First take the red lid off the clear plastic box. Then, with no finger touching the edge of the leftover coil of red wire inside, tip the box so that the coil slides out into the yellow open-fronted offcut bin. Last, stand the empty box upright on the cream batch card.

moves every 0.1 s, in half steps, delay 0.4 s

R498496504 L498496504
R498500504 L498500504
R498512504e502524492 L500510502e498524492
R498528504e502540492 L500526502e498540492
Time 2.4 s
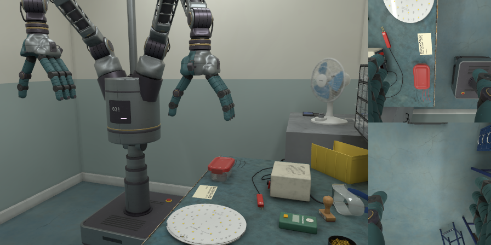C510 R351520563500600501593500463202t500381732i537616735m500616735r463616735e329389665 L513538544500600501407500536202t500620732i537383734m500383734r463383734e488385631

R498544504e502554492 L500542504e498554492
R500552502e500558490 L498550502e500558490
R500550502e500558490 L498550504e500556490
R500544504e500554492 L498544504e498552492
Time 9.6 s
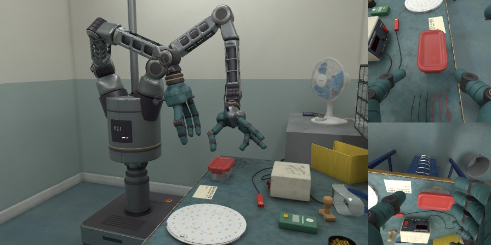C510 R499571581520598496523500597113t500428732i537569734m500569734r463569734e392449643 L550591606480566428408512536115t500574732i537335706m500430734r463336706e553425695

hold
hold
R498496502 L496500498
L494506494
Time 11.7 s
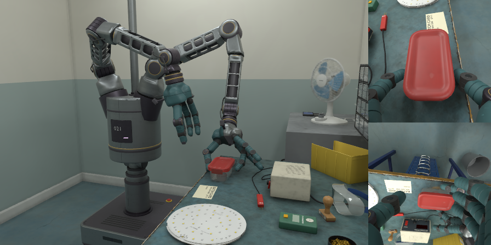C510 R499570581520598496523500597113t500428732i537569734m500569734r463569734e392449643 L542611587480566428408512536106t500569732i537335706m500435734r463336706e563447685

Lt500490500i500499499m500509500
Lt500488500i500498499m500512500
Lt500488500m500512500
Lt500488500m500512500
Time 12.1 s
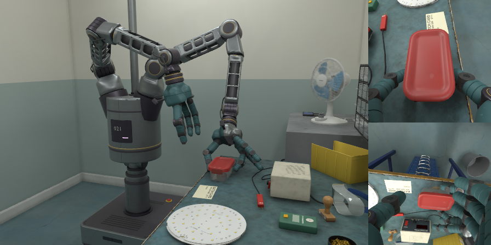C510 R499570581520598496523500597113t500428732i537569734m500569734r463569734e392449643 L542611587480567428408512536096t500565732i537338708m500440734r463336707e563447685

Lt500498500m500501500
Lt500491498i500503503m500514497r500503503
Lt500482496i500508507m500529492r500508507
Lt500475493i500512510m500539488r500510508
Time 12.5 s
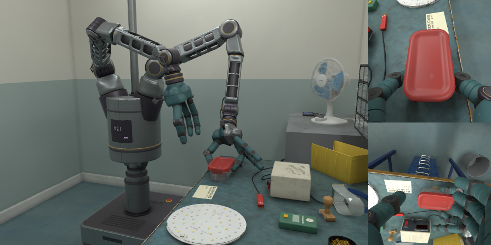C510 R499570581520598496523500597113t500428732i537569734m500569734r463569734e392449643 L542611587480567428408512536074t500553732i537335706m500451735r463336707e563447685

Li500511509r500511509
Lt500474493i500510508m500539488r500510508
Li500510507m500540488r500510507
Li500510507r500510507
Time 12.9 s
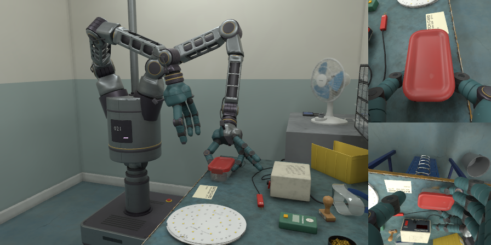C510 R499570581520598496523500597113t500428732i537569734m500569734r463569734e392449643 L542611587480567428408512536071t500552732i537342713m500453734r463343713e563447685

hold
Li500507504r500508505
hold
Li500505503
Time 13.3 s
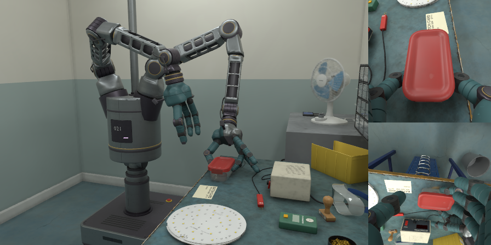C510 R499570581520598496523500597113t500428732i537569734m500569734r463569734e392449643 L542611587480567428408512536071t500551732i537356722m500452734r463356722e563447685

L498492504i500505503r500503502
L498490504
hold
hold
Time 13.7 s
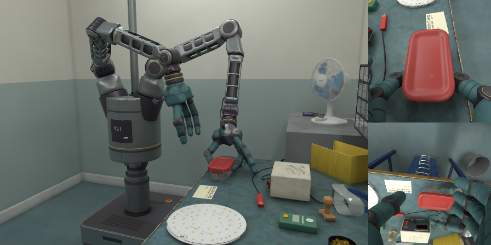C510 R499570581520598496523500597113t500428732i537569734m500569734r463569734e392449643 L542611587480567428408512536071t500551732i537363727m500452734r463363727e563447685

Li500501500r500499499
hold
Li500502500r500500499
R502496504 L500492504i500504501r500502501
